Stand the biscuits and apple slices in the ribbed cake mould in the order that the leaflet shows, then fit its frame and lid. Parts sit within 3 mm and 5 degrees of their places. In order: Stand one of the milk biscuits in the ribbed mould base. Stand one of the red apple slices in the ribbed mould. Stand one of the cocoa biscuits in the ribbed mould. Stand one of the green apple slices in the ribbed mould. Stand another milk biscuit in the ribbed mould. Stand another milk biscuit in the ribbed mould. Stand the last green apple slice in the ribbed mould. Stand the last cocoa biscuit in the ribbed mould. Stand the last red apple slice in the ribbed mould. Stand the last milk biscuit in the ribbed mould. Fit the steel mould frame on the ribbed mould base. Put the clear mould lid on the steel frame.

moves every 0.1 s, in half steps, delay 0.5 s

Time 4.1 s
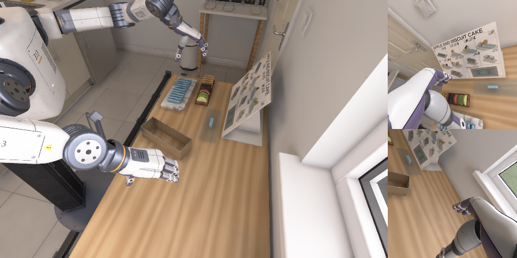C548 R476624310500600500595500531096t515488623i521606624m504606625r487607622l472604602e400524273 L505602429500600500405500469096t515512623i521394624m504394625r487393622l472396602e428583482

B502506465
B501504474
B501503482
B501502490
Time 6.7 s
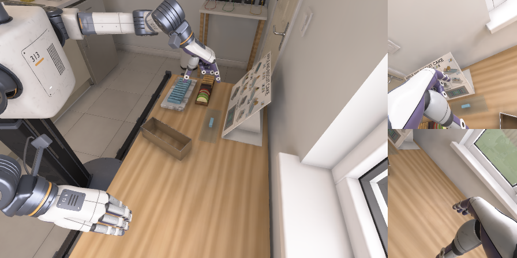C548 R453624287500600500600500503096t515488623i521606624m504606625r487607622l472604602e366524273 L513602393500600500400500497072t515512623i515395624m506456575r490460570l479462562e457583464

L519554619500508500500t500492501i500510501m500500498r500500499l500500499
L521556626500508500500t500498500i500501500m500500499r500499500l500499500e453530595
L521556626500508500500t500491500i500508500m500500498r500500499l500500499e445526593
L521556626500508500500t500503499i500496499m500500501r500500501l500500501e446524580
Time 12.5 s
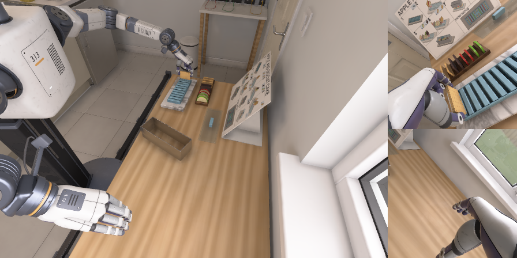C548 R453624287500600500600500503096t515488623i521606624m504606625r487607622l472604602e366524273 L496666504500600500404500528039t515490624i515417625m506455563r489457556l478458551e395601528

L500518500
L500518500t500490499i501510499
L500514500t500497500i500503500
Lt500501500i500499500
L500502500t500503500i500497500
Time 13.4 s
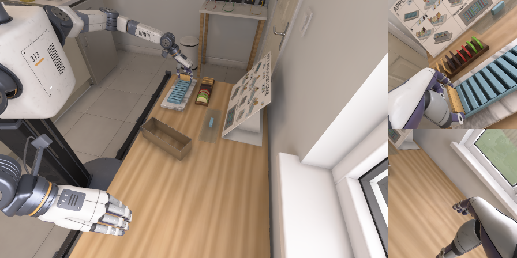C548 R453624287500600500600500503096t515488623i521606624m504606625r487607622l472604602e366524273 L496672504500600500404500528039t515490624i515417625m506455563r489457556l478458551e396603528

L503438497m500500506r500501504l500501502
L513438488m500500505l501502504
L526452478500498500500m500501504r500500502
L543478461l501501503
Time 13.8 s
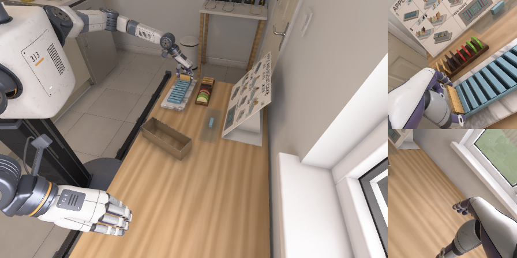C548 R453624287500600500600500503096t515488623i521606624m504606625r487607622l472604602e366524273 L496672504500600500404500528045t515494624i515413625m506455563r489457556l478458551e395603528

L559498447500498500500m500500501r500500502
L572508435500496500500r500500502l501500502
L575510432
L575512432502496501500
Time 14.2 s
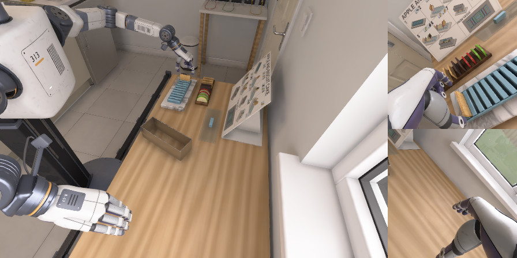C548 R453624287500600500600500503096t515488623i521606624m504606625r487607622l472604602e366524273 L497660503500600500404500528050t515498624i515409625m506456572r490459562l478460556e395600529

L569514436r500501501e571518448
L553524450501498498500e555514457
L536534467501498498500
L516536485
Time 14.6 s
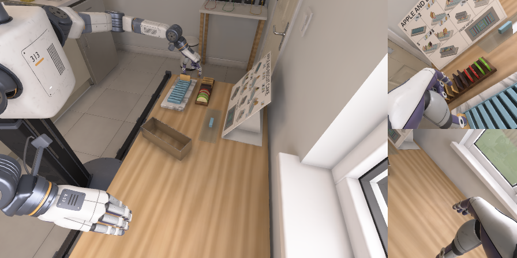C548 R453624287500600500600500503096t515488623i521606624m504606625r487607622l472604602e366524273 L508658493500600500403500526050t515498624i515409625m506457574r490459565l479461559e407605523

L507530494
L500518500
L500506500
hold
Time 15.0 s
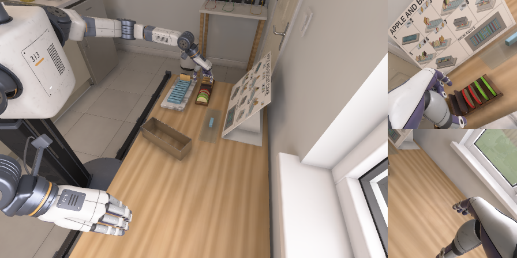C548 R453624287500600500600500503096t515488623i521606624m504606625r487607622l472604602e366524273 L523661480499600500403499524050t515498624i515409625m506456574r490460566l479461560e421609512

hold
L500508500
L500520500
L498538499
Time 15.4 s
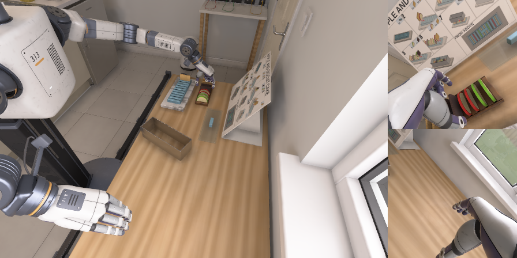C548 R453624287500600500600500503096t515488623i521606624m504606625r487607622l472604602e366524273 L525667478500600500403500524050t515498624i515409625m506456574r490460566l479461560e424612509

L500546500t500494500i500506500
L499542502t500488500i500512500
L500528500t500496500i500502500
L498514499t500495500i500505500m500500499r500500499l500500499
Lt500497500i500504500m500500501r501500500l500499500
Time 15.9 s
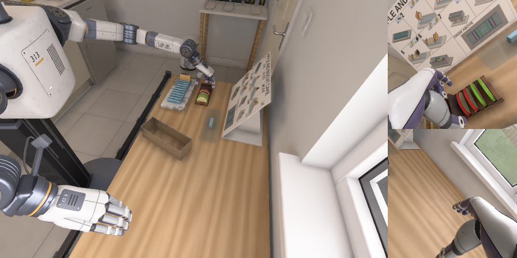C548 R453624287500600500600500503096t515488623i521606624m504606625r487607622l472604602e366524273 L525669478500600501403500524050t515498624i515409625m506456574r490460566l479461560e424613509

L500500500i500505500m500500501
Lt500499500i500501500m500500501
Lt501494500i501506500m500500498r500500499l500500499
L500498500t501489499i501511499m500500497r499500497l500500497
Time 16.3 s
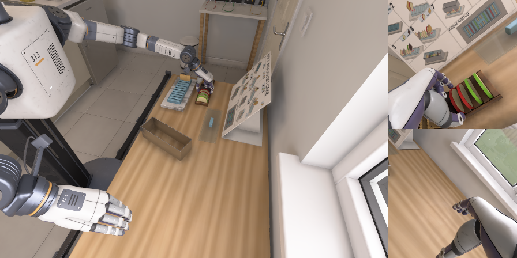C548 R453624287500600500600500503096t515488623i521606624m504606625r487607622l472604602e366524273 L525677478500600500403500524039t515490624i515417625m506456574r490460566l479461560e424616507

L502488501t500487499i501513499m500500497
L502472501t500486499i501513499m500500497r500500497
L500444500t500486498i501514498m500500497r500500497l501499498
L497424501m500500497l501499498
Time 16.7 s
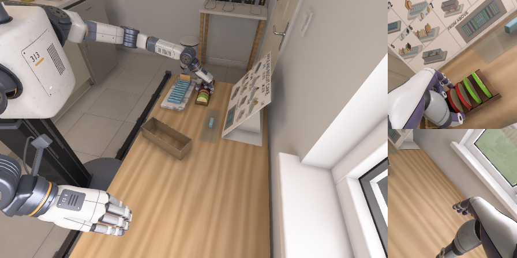C548 R453624287500600500600500503096t515488623i521606624m504606625r487607622l472604602e366524273 L525678478500600500403500524037t515489624i515418625m506456575r491460566l479460560e423616507

L486416510m500500497r500500497l501499498
L471430519m500500497r500500497l500500498
L450452536500502500500e452468548
L429472552499504502500t501488499i501511499m500500497r500499497l500500498e432470555
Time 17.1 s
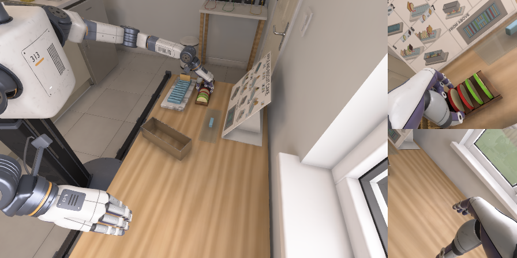C548 R453624287500600500600500503096t515488623i521606624m504606625r487607622l472604602e366524273 L525675478500600500403500524034t515488624i515420625m506456571r490460563l479460557e424615508

L413486561497504501500t501489499i501510499m500500497l500499498e415466560
L410492562497504501500t501490499
L418502557500504500500i501509499m500499498r499499499l500499498
L433516547500504500500
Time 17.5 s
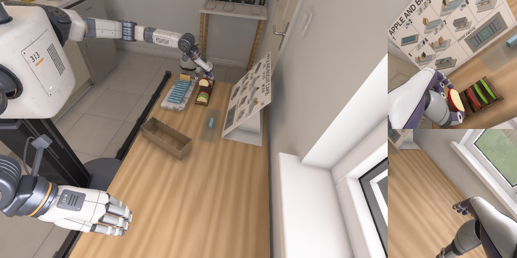C548 R453624287500600500600500503096t515488623i521606624m504606625r487607622l472604602e366524273 L522660480500600501403500524033t515487624i515421625m506456568r490460560l479459554e421609513

L454538532i501510499r500499499
L476556519t501489499i501511499r500498499
L491554507499500502500t501488499i501512499
L497538501
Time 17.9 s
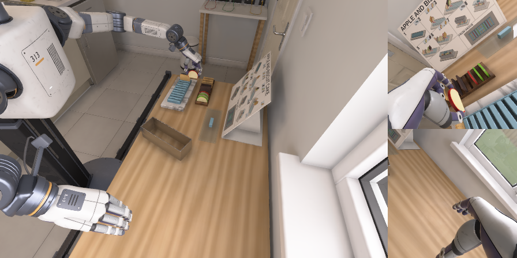C548 R453624287500600500600500503096t515488623i521606624m504606625r487607622l472604602e366524273 L505656492500600500403500526033t515487624i515421625m506456564r490459557l479459552e404602525

L500518500
hold
hold
L500506500
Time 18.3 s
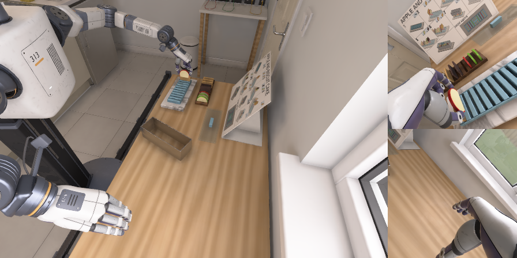C548 R453624287500600500600500503096t515488623i521606624m504606625r487607622l472604602e366524273 L495662499501600500404501528034t515487624i515420625m506455563r490458556l478458551e394600529

L500512500t501489499i501510499
L500516500
L500518500
L500518500
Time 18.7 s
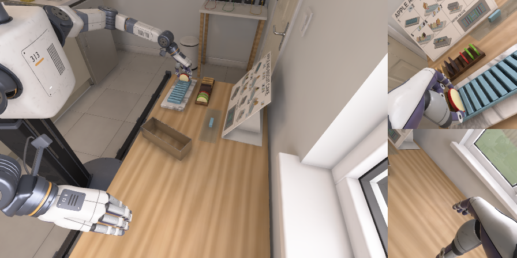C548 R453624287500600500600500503096t515488623i521606624m504606625r487607622l472604602e366524273 L495667499500600500404500528034t515487624i515420625m506455563r490457556l478458551e395601528

L500516500t500492499i500508499
L500512500t500497500i500503500
L500508500t500501500i500499500
Lt500503500i500497500
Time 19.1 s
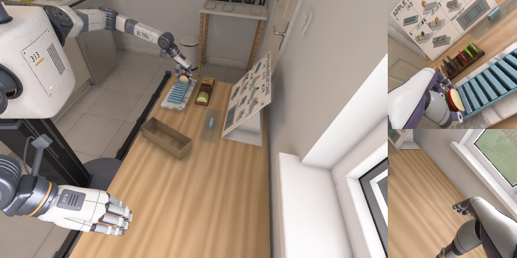C548 R453624287500600500600500503096t515488623i521606624m504606625r487607622l472604602e366524273 L495670499500600500404500528034t516487624i515420625m506455563r490457556l478458551e395602528

L500498500t500505500i500495500
L500486500t500510500i500489500m500501505r500502504l500502504
L500470500i500491500m500502507r500501504l500501503
L500446500t500505500i500495500m500501509r500502507l501502506
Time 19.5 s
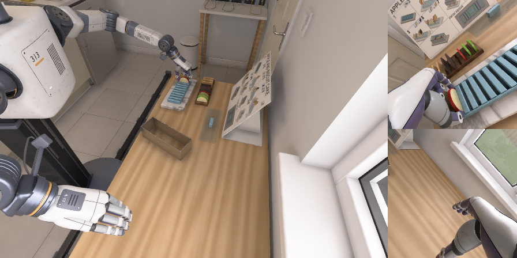C548 R453624287500600500600500503096t515488623i521606624m504606625r487607622l472604602e366524273 L495673499500600500404500528035t515487624i515420625m506455563r490457556l478458551e395603528

L505430498m500500506l501501503
L522434493m500499504r500500504l500500502
L541454488r500500502l500500502
L568484479500498500500r500500502
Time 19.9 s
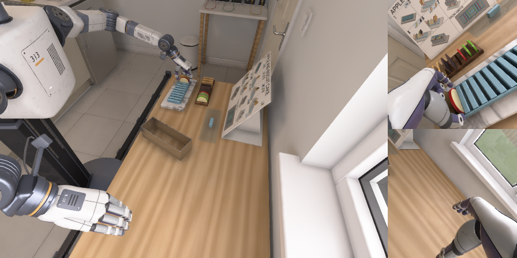C548 R453624287500600500600500503096t515488623i521606624m504606625r487607622l472604602e366524273 L495672499500600500404500528043t515493624i515414626m506456564r490458556l478459551e395603528

L592502473500496500500m500500501e587530458
L605512467500496500500r500500502l500500502
L605514467500496500500
L585526473503496499500
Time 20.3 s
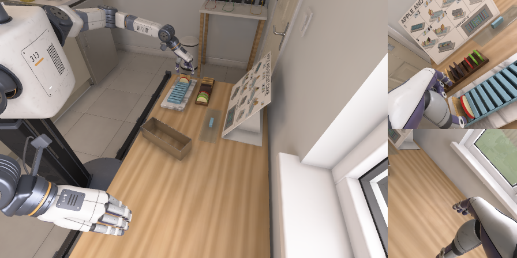C548 R453624287500600500600500503096t515488623i521606624m504606625r487607622l472604602e366524273 L497659498500600500404500528050t515498624i515409626m506456573r490459564l478460556e395600528

L563536481
L533540491501498498500
L513534499
L501520503
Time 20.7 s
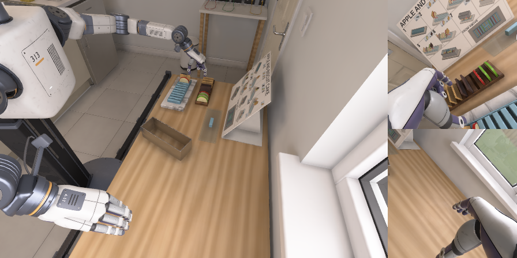C548 R453624287500600500600500503096t515488623i521606624m504606625r487607622l472604602e366524274 L516659493500600499403500525050t515498624i515409626m506456574r490459566l478461559e411605521

hold
hold
hold
L500508500
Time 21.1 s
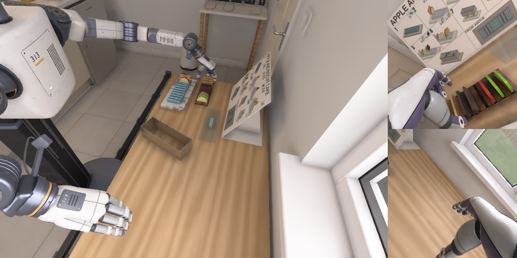C548 R453624287500600500600500503096t515488623i521606624m504606625r487607622l472604602e366524274 L527665489500600500403500524050t515498624i515409626m506456574r490459566l478461559e424610510

L500520500
L501534498
L500540500t500493500i500505500
L500536500t500487500i500511500
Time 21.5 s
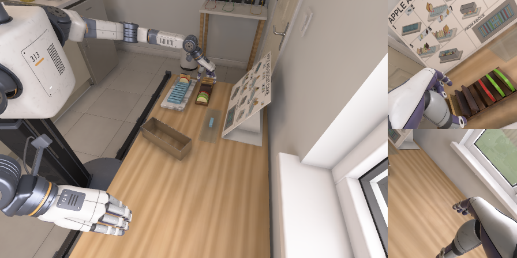C548 R453624287500600500600500503096t515488623i521606624m504606625r487607622l472604602e366524274 L528667489500600500403500524050t515498624i515409626m506456574r490459566l478461559e424611510

L499526502i500511500
L500512500t500497500i500502500
Lt500494500i500506500m500500498r500500498l501500499
Lt501489499i501511499m500500497r500500497l501500497
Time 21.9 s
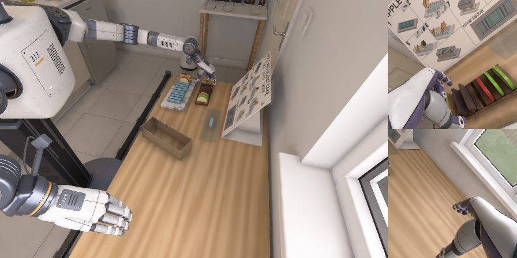C548 R453624287500600500600500503096t515488623i521606624m504606625r487607622l472604602e366524274 L528672489500600500403500524050t515498624i515409626m506456574r490459566l478461559e424613509

L500500500t500488499i501512499
L500490500t500486499i501513499m500500497r500500497
L500474500i501514499m500500497r500500497l501500498
L500446500t501486499m500500497l501499498
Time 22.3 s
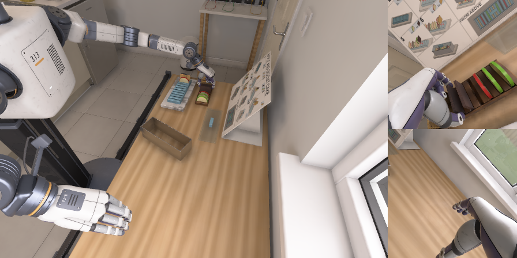C548 R453624287500600500600500503096t515488623i521606624m504606625r487607622l472604602e366524274 L527677489500600500403500524039t515490624i515415626m506456574r490459566l478461559e424615507

L498424499m500500497r500500497l500499498e498464521
L487416501m500500497l500500498
L469426503
L441448510499502502500m500500497r500499497l500500498
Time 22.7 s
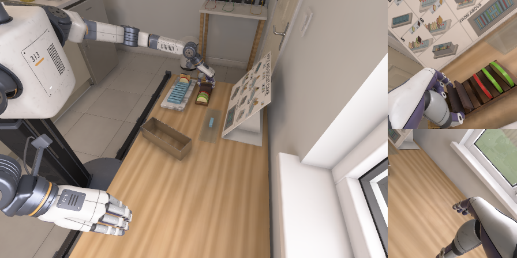C548 R453624287500600500600500503096t515488623i521606624m504606625r487607622l472604602e366524274 L527675489500600500403500524038t515489624i515416625m506456571r490459563l479461557e424615507

L418470514499504502500
L400486515499504502500
L394494513500504500500m500499498r499499498l500499499
L405502513500504500500
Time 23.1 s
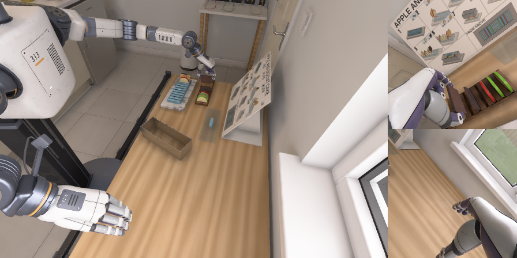C548 R453624287500600500600500503096t515488623i521606624m504606625r487607622l472604602e366524274 L526661489501600500403500524038t515489624i515416625m506456567r490459560l479460554e423609512

L421516511499504502500
L448540506
L473556503
L490552503
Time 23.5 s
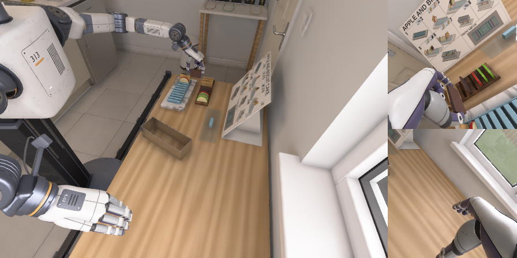C548 R453624287500600500600500503096t515488623i521606624m504606625r487607622l472604602e366524274 L508654492500600500403500526038t515489624i515416625m506456564r490458557l479460552e409604522

L497538501
L500520500
hold
hold
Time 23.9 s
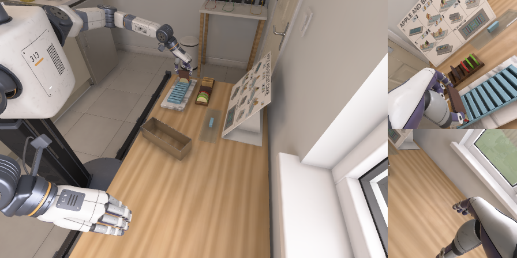C548 R453624287500600500600500503096t515488623i521606624m504606625r487607622l472604602e366524274 L494659494500600500404500527038t515489624i515416625m506455563r490458556l478459551e395599529

hold
L499504502
L497510501
L497516501
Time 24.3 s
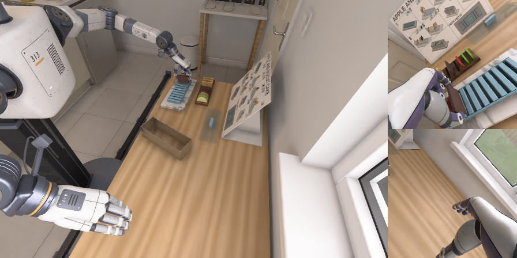C548 R453624287500600500600500503096t515488623i521606624m504606625r487607622l472604602e366524274 L493666494500600500404500528038t515489624i515416625m506455563r490458556l478459551e394601528

L500518500
L500518500500502500500
L500516500t501489499i501510499r500499500
L500512500t500496500i500503500
L500508500t500501500i500499500r500501500
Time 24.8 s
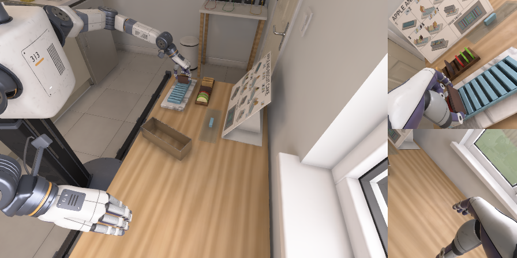C548 R453624287500600500600500503096t515488623i521606624m504606625r487607622l472604602e366524274 L493667494500600500404500527038t515489624i515416625m506455563r490458556l478459551e394602528

L500504500t500503500i500497500r500501500
L500500500t500505500i500495500
L500490500t500508500i500493500m500501505r500501502l500501502
L500476500t500506500i500496500m500500506r500501506l501502506
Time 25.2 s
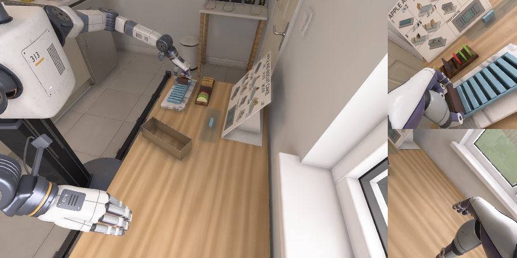C548 R453624287500600500600500503096t515488623i521606624m504606625r487607622l472604602e366524274 L493671494500600500404500528039t515489624i515416625m506455563r490458556l478459551e395603528

L500452500t500503500m500500506
L503436497m500500506l500501503e497472507
L513440488m500501505r500500502l500500502
L526454476500498500500m500501504r500500502l500500502
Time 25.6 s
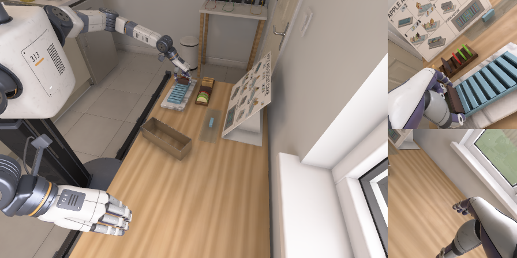C548 R453624287500600500600500503096t515488623i521606624m504606625r487607622l472604602e366524274 L493672494500600500404500528044t515493624i515412625m506455563r490458557l478459552e395603528

L545478455r500500502
L560498444500496500500m500500501r500500502l501500502
L572508433r500500502
L576512429500496500500
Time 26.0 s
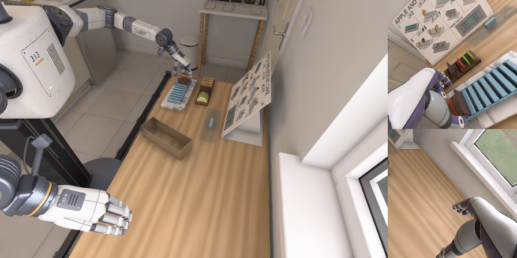C548 R453624287500600500600500503096t515488623i521606624m504606625r487607622l472604602e366524273 L493661494500600500404500528050t515497624i515409625m506456571r490459562l478461557e394600529

L574512430
L568514434501496498500
L554524448
L537534465
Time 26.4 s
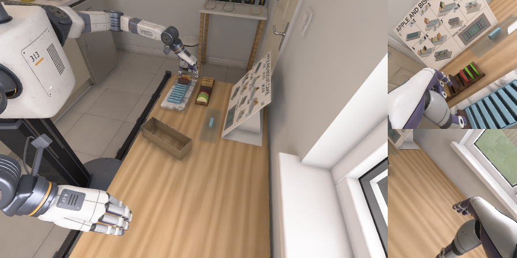C548 R453624287500600500600500503096t515488623i521606624m504606625r487607622l472604602e366524273 L503658484500600500404500526050t515497624i515409625m506457574r490459565l479461559e403603525

L519536484
L507530494
L500518500
hold
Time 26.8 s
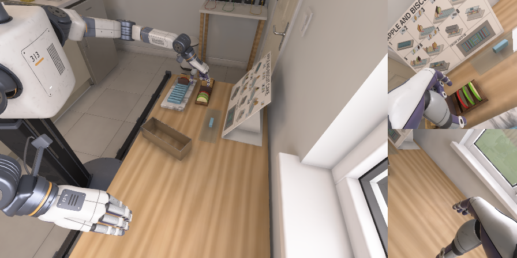C548 R453624287500600500600500503096t515488623i521606624m504606625r487607622l472604602e366524273 L518660470500600500403500524050t515497624i515409625m506456574r490459566l479461560e419610514

hold
L500508500
L502522501
L500538500
